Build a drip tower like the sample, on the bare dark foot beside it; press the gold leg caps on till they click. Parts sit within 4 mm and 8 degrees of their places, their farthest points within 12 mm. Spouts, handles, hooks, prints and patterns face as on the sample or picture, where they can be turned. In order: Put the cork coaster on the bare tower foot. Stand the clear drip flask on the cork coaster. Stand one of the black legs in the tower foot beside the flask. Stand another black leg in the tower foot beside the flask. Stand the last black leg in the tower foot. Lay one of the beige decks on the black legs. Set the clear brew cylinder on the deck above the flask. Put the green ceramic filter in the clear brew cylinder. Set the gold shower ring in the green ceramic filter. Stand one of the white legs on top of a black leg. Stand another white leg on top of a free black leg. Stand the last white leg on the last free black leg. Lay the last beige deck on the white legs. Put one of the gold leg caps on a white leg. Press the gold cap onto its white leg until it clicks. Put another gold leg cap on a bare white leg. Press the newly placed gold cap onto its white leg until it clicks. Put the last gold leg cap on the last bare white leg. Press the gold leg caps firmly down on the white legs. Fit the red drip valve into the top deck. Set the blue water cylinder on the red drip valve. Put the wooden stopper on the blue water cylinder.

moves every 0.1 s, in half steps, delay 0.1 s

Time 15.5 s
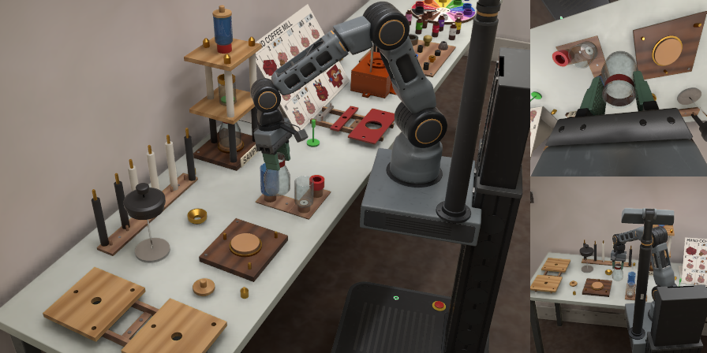C534 R499743619515599491447500415044e567655641

R445552424
R446556427500498500500
R445556431499496502500
R446554437
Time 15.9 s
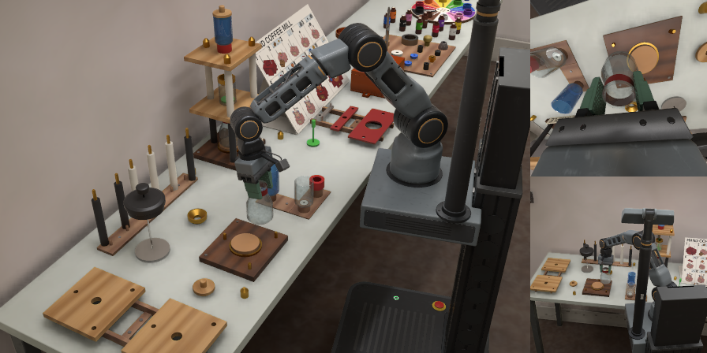C534 R487754602515598492449501414044e552665633

R457544453
R470530470498498499500
R486514485
hold
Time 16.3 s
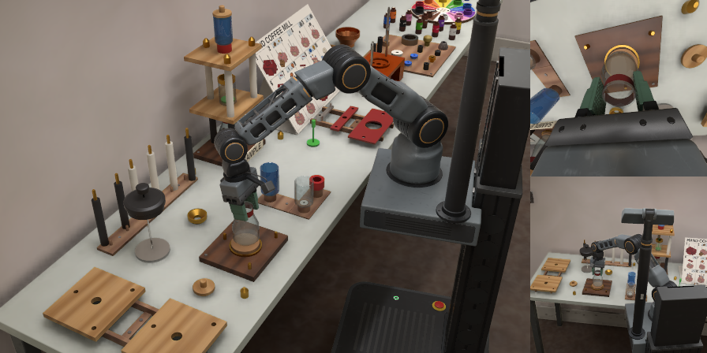C534 R478762593516598491450500413044e542676626

hold
hold
R499504502
R499506502
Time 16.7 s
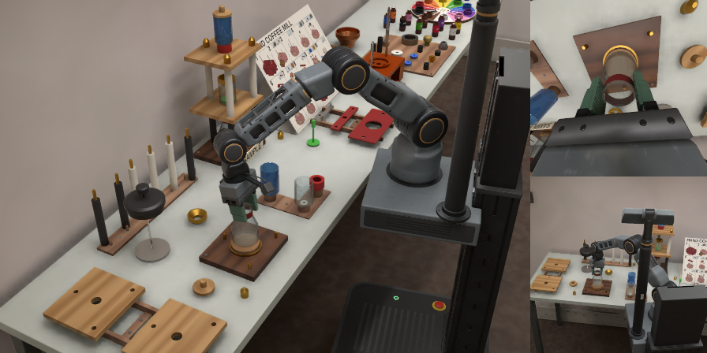C534 R478762593516598491450500413044e542677626

R500510500
R500514500
hold
hold
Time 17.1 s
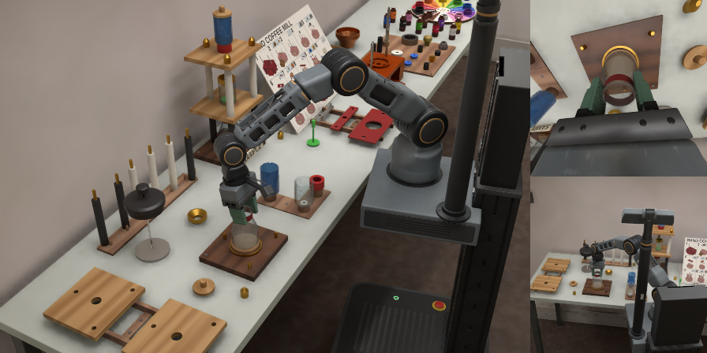C534 R478765593515598491450500413044e541678625

R502502501
hold
R500502500500500500510
hold
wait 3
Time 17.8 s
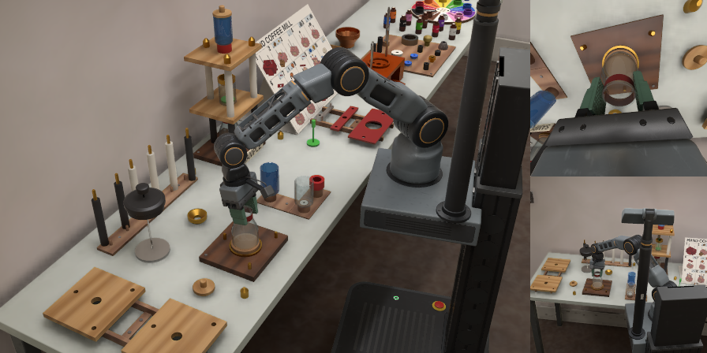C534 R478765593515598491450500413044e541678625

hold
R500496500
R498482503
R495468504
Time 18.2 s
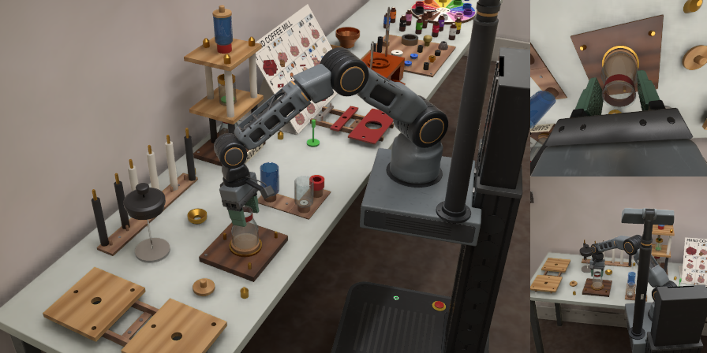C534 R478765593515598491450500413054e541678625

R492458509
R485454519
R473458542
R465466566502502501484
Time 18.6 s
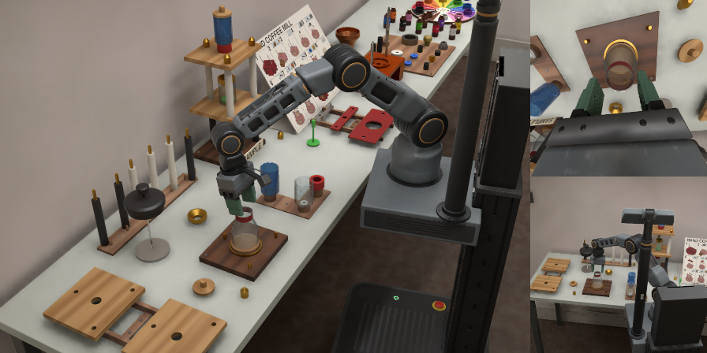C534 R476756595515598491450500413054e543676627

R459472581502508504500
R457476587504512505500
R456478589506516509500
R456480589508520510500
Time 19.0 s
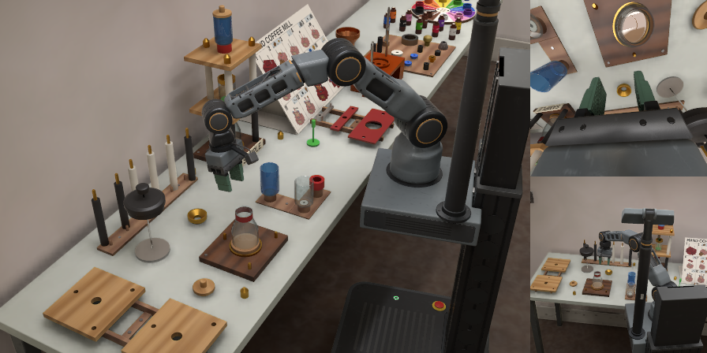C534 R468749612512599492446500416042e541675635

R458482590508518510500
R457484592509514511500
R457486592509510511500
R458486590508504510500
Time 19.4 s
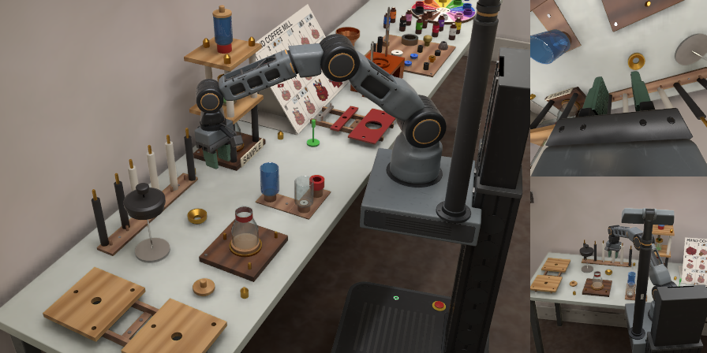C534 R458745633504600497435500424038e539676642

R457486592509498511500
R455488590509494511500
R454488589509490511500
R455490588508484510500
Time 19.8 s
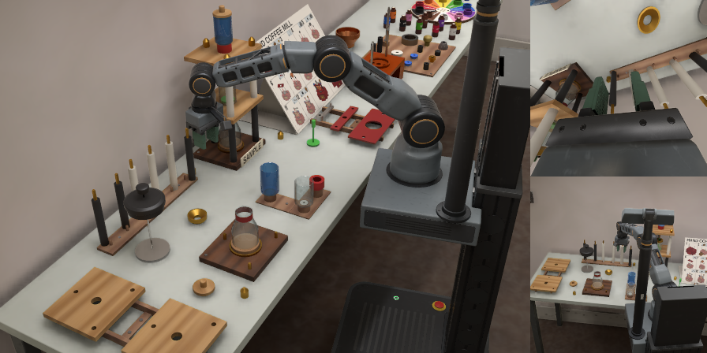C534 R449742653496600503435499424038e535680649

R453492587508480510500
R454498582508480510500
R465506558506486509500
R477510533503490507500
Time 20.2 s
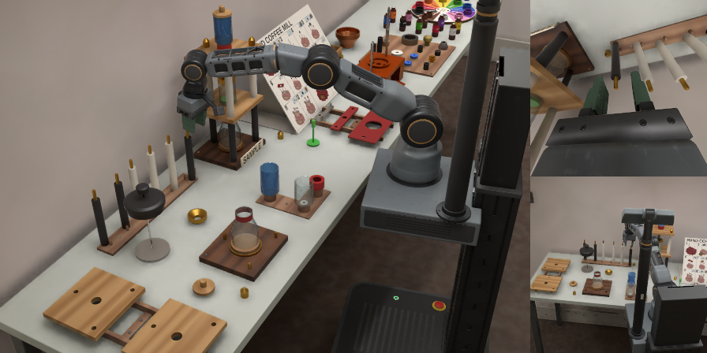C534 R439741672488599507446500416038e529691657

R489506512
R497502505
hold
hold
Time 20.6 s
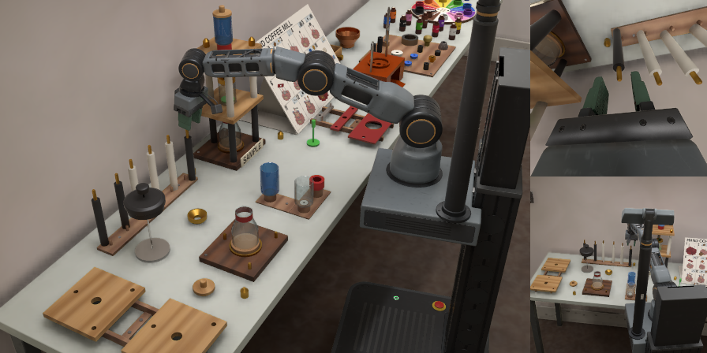C534 R436742677485598508450499413038e527695659

R497514501
R493532503
R491552506
R488562507
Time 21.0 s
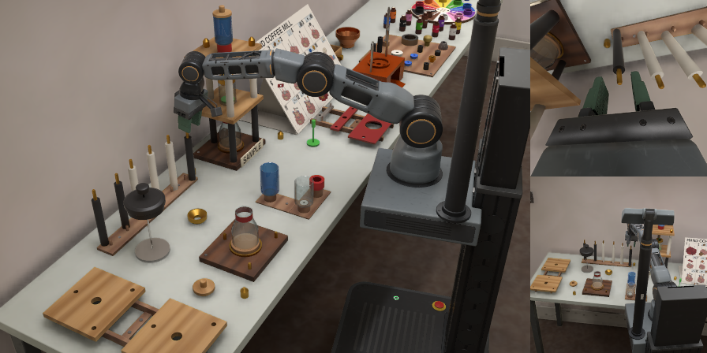C534 R435746677485598508450499413038e526696659

R491562506
R492550504502500501500
R496534502
R497522501
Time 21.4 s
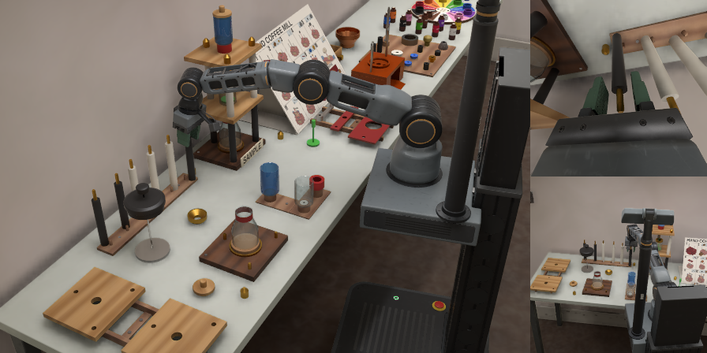C534 R433758679484598509450500413038e524702660

R497510501
hold
R500500500
R500500500500500500462
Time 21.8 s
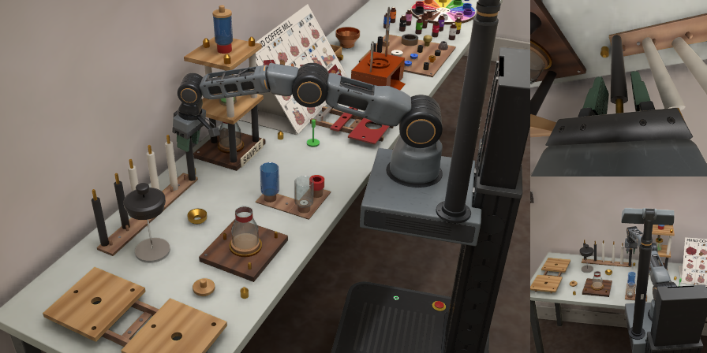C534 R433761679484598509450500413038e524704660

hold
hold
hold
hold
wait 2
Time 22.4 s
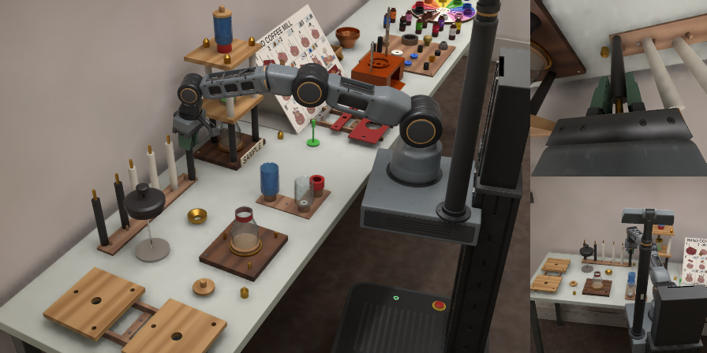C534 R433761679484598509450500413022e524704660

hold
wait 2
R500482500
R501466498
R507462490500504500500
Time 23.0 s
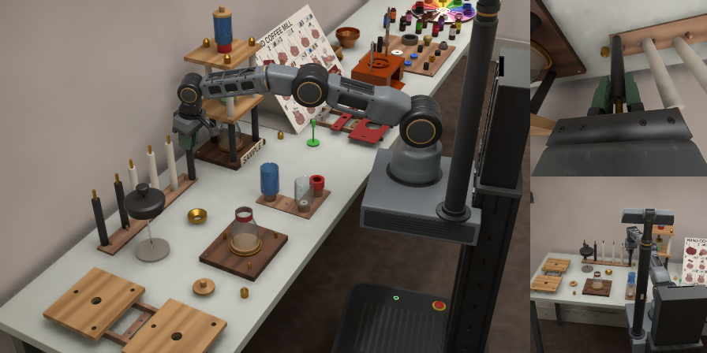C534 R433761679484598509450500413021e524704660

R516470477500508500500
R532476454500512500500
R550482430500518500500
R562486419500520500500
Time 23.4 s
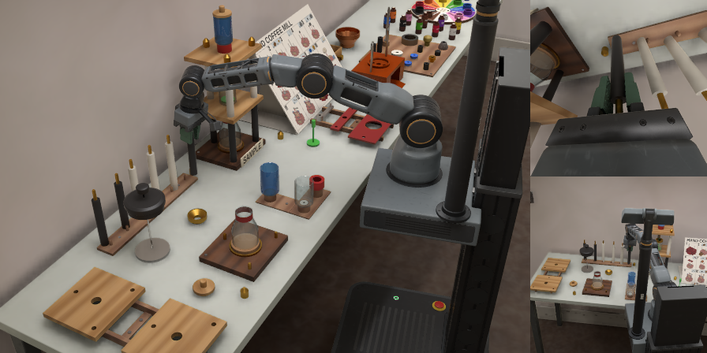C534 R436753673485598510445500416021e527694657

R567490420499518497500
R569492421499514497500
R569492421498512499500
R570492422
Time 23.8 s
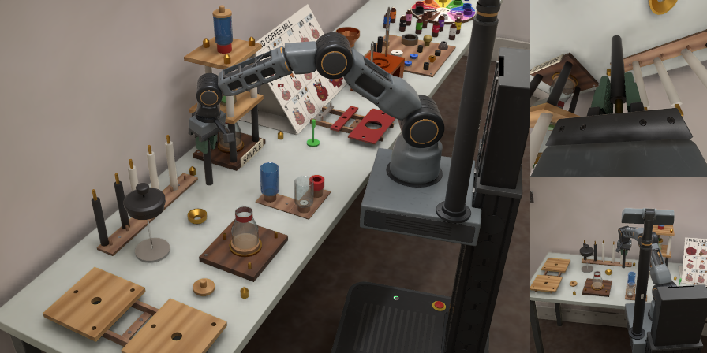C534 R450751655486598512434500425021e538676648

R570494422501502498500
R570494422501498498500
R570496422498494499500
R571496425498488499500
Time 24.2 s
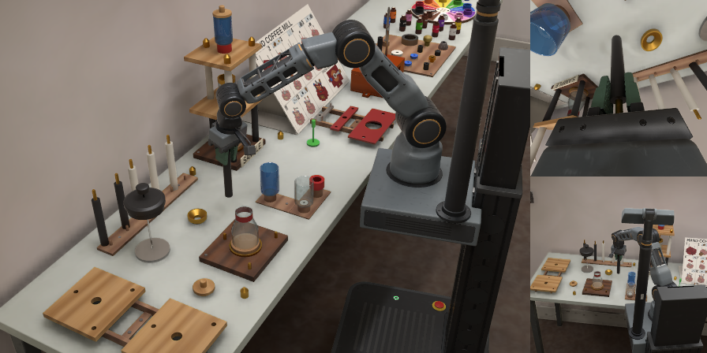C534 R466749637486598512433500426021e549666641

R572498423500482500500
R573500421501478498500
R570502422499476497500
R569508424498474499500
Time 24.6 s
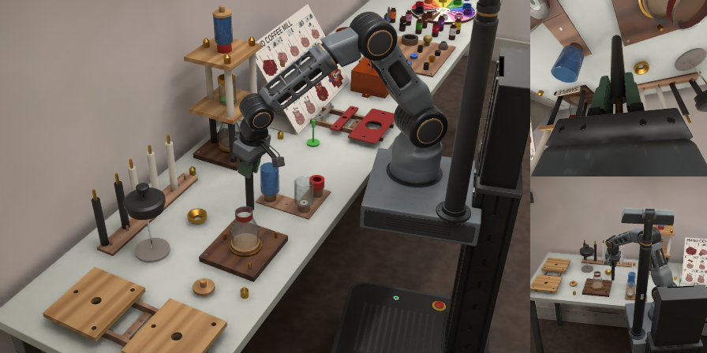C534 R481749620485598511442500418021e560659636

R563512429500472500500
R549514446500478500500
R528514466498486499500
R513508485498492499500
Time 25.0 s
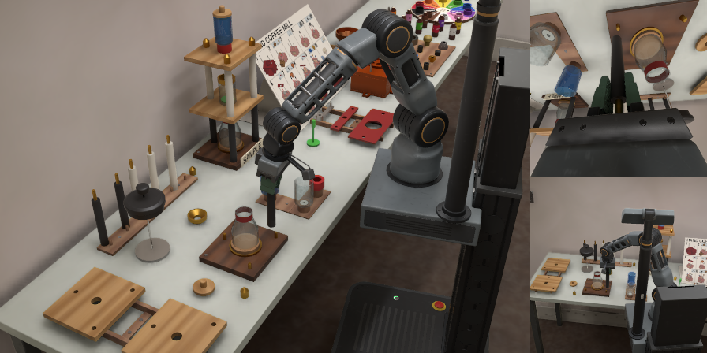C534 R495751605483598508458500409021e567657633

R503502495
hold
hold
R500502500
R500504500
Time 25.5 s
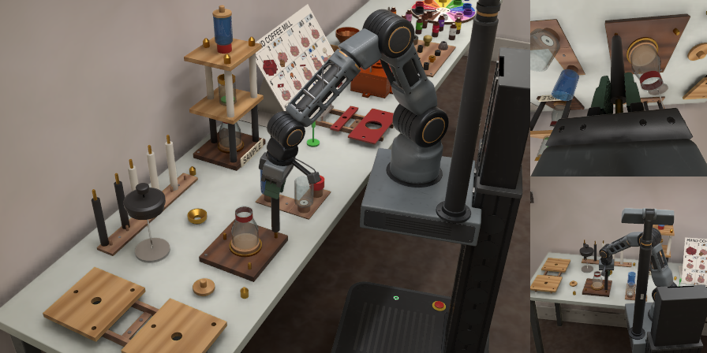C534 R496752602483598507462500408021e568657632

R500512500
R500518500
R500520500
R500522500
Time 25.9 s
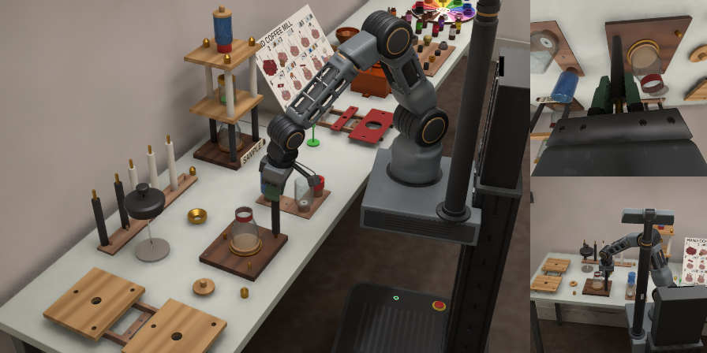C534 R496755602483598507462500408021e567657632

R500526500
R501536503
R501538503
R501534503
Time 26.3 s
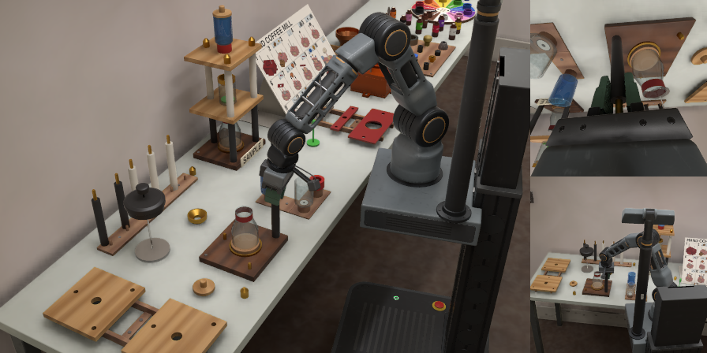C534 R496758602483598507462500408021e565658631

R502530501
R503534502
R502538504
R502542504501500498500
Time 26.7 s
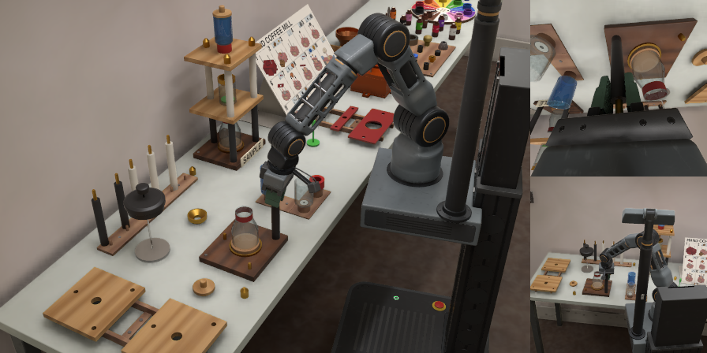C534 R496759603483598506462499408021e564658630

hold
hold
R502522501
R502506501501500498510
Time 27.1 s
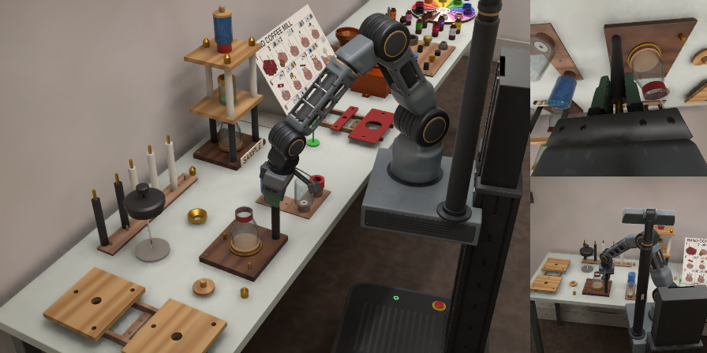C534 R496759603482598507462499408021e564658630

R502502501
R502500501
hold
hold
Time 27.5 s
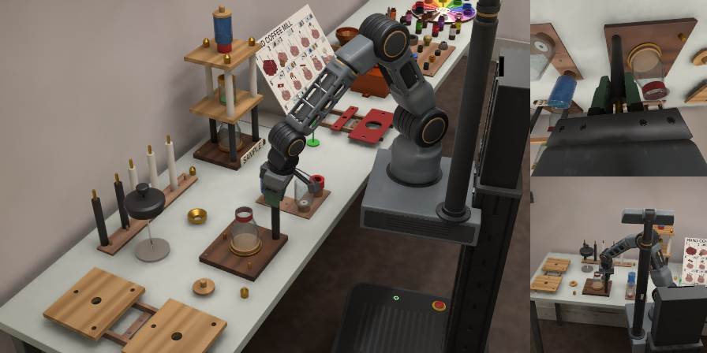C534 R496759603482598507462500408024e565658631

hold
R500498500
R503482499
R507462497
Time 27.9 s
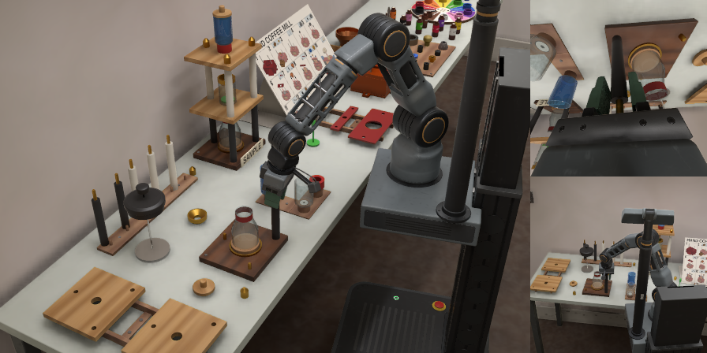C534 R497758603483598507462500408031e565658631

R511440495
R514426497
R518432510
R521446526
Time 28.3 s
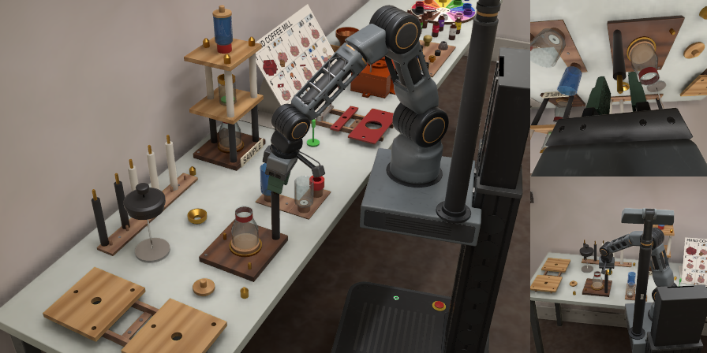C534 R499744602482598507462500407031e572655634

R530460555
R544474578
R550480590
R551484593
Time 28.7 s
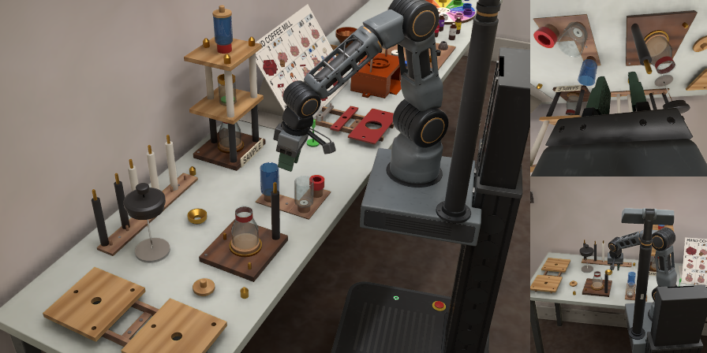C534 R507736615483598507462500408031e584650642

R549486594
R551488595
R552490594
R552490594501500498507
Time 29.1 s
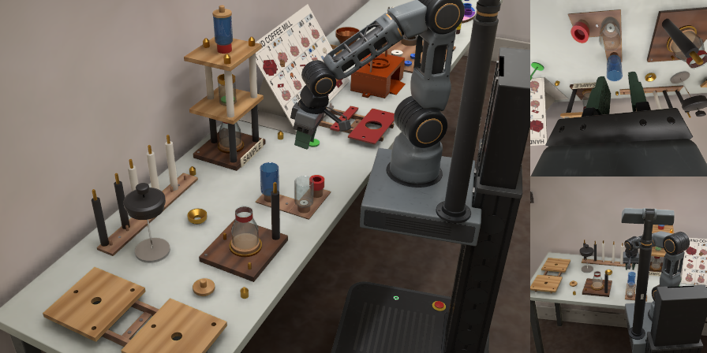C534 R519733636482598506462499407031e601649649

R552490594
R554492595
R555492593503498499500
R553492592
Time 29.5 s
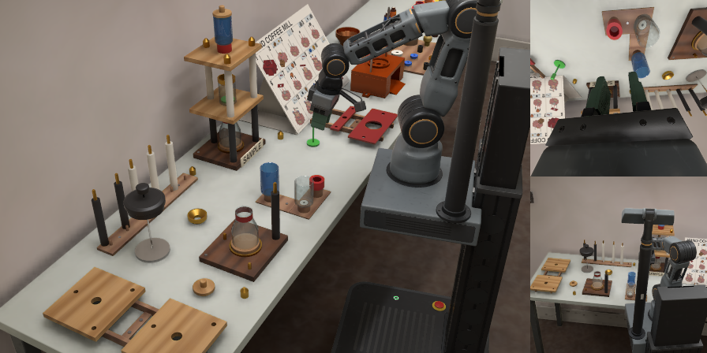C534 R531731657483598506462499407036e617651647

R555492593
R557494594501498498500
R555494593
R555494593
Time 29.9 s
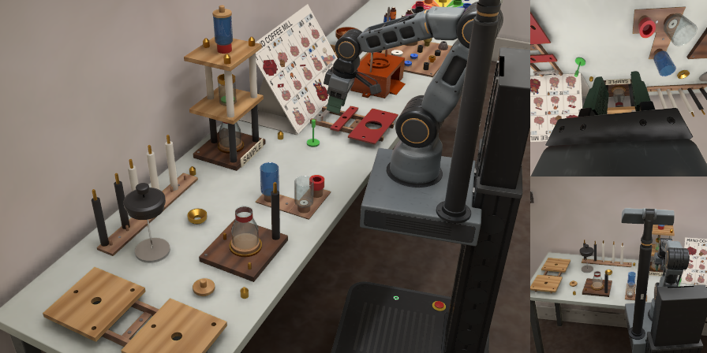C534 R544729677482598506464500407038e623654636

R557494594
R557496594
R557496594501502498500
R559496594
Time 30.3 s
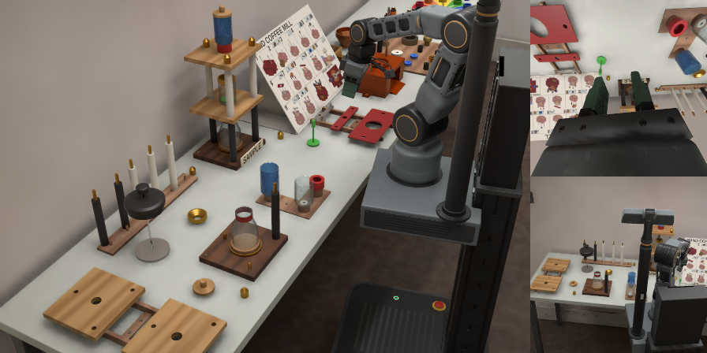C534 R556728697482598506464500407038e614653628

R558496593501504498500
R559498594
R559498594503504499500
R561498595503506499500
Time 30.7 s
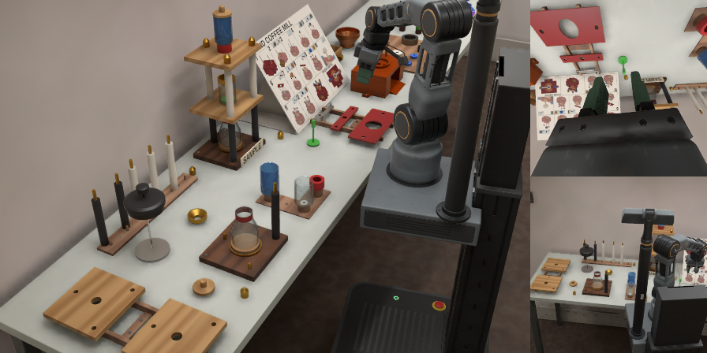C534 R568727714483598506462499407038e602650635

R561500592501508498500
R557500587501508498500
R543500568
R529502546501504498500
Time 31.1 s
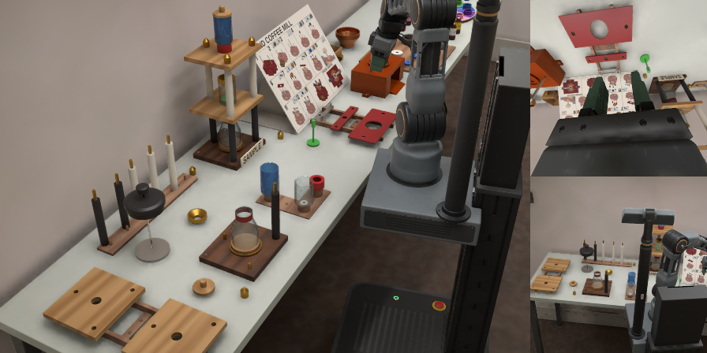C534 R582727735483598508457500410038e598649650

R515502525
hold
hold
hold
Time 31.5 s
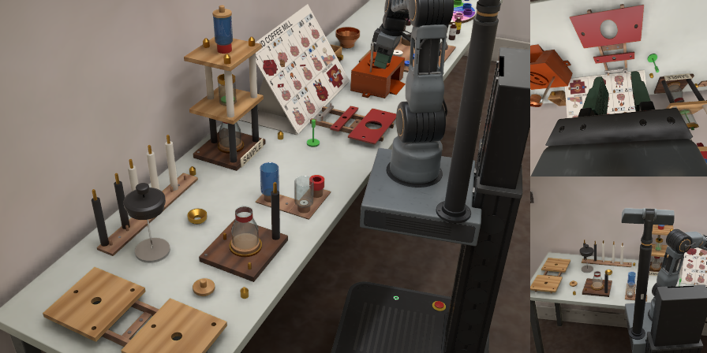C534 R585727740484598508456500410038e597649656

B500500502
B499500509
B499500521
B499500532
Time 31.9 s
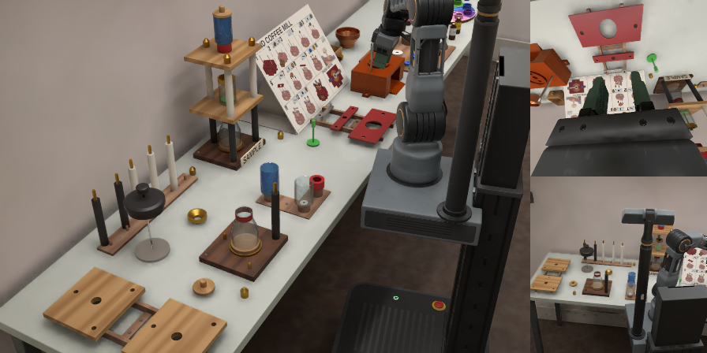C534 R584727739484598508458501409038e597649655

B498500542
R498500499 B497500549
B497500557
B496500564
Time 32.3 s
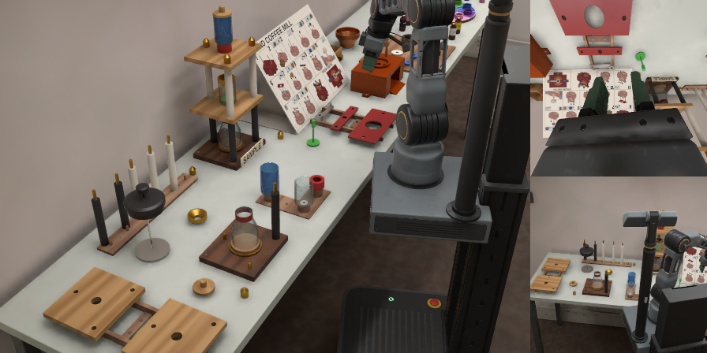C534 R572727734483598506470501405038e597649653

B496500570
B496500574
B496500577
B496500579
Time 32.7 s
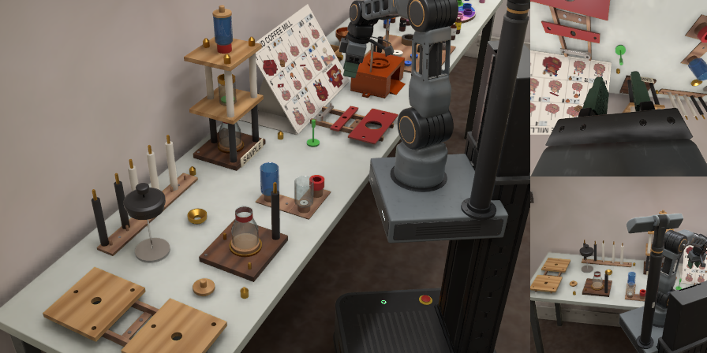C534 R555727723482598502492501400038e597649649

R500500500 B496500578
B495500577
B495500575
B496500571
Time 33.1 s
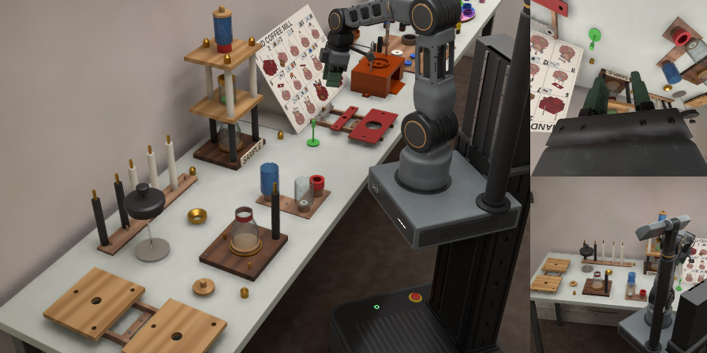C534 R540727707482598498516501401038e598649645

B497500565
B497500559
B497500551
B497500542
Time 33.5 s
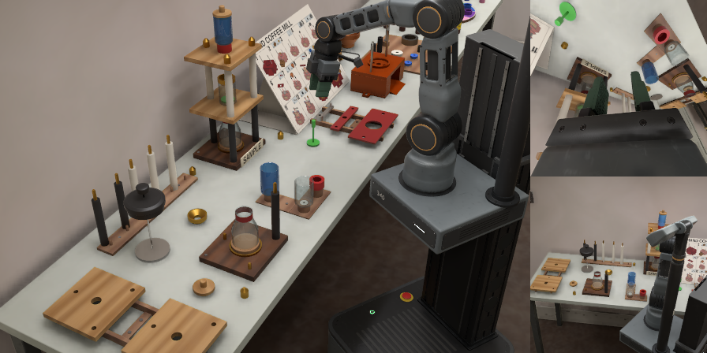C534 R530727691483598494534501406038e599649642

B498500532
R502500501 B499500523
B500500513
R501500503
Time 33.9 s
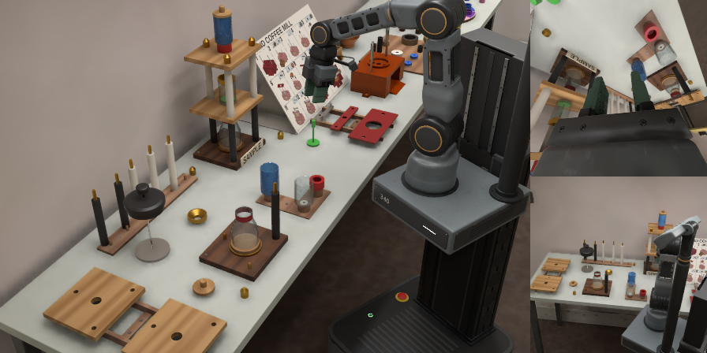C534 R527727683483598493543501410038e601649641

R499500502
hold
hold
R500500500 B502500501
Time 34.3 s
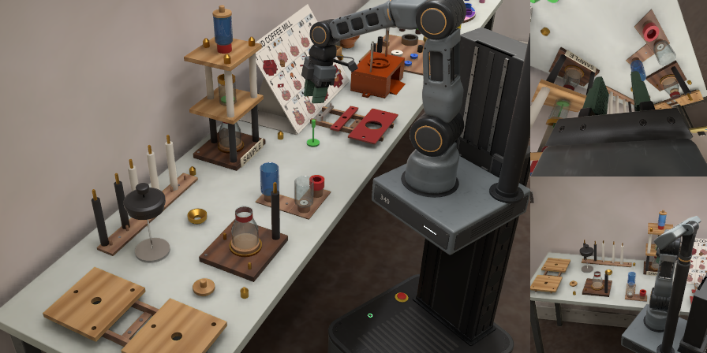C534 R527727683483598493543501410038e600649641

B508500505
B517500510
B526500516
B535501521
